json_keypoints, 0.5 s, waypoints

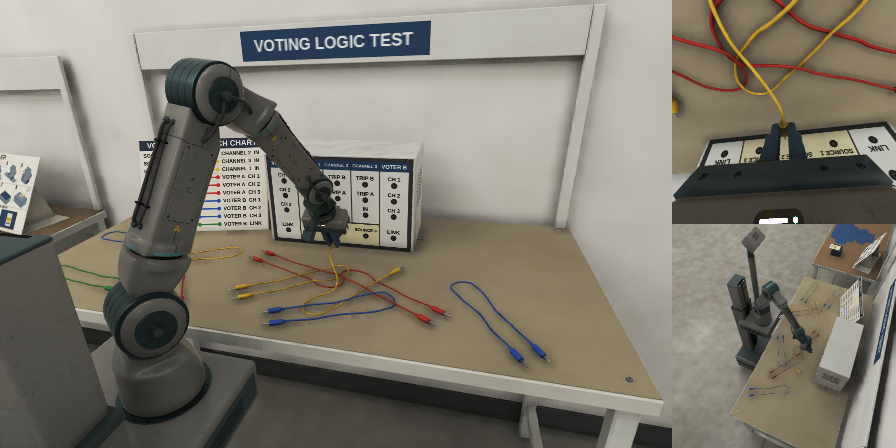R 562 -174 62, 50 -2 -87, 4 100 0, 10. Base. Camera -413 -492 544, 88 28 -39, 29 -96 -4
{"arm": {"points": [502.5, -171.4, 166.1, 561.6, -188.7, 62.0, 562.8, -158.3, 62.1]}, "base": [0.0, 0.0, 0.000]}

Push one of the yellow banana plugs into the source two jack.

{"arm": {"points": [537.8, -163.4, 154.5, 598.3, -172.4, 50.9, 598.2, -152.3, 51.0]}, "base": [0.1, 0.0, 0.000]}
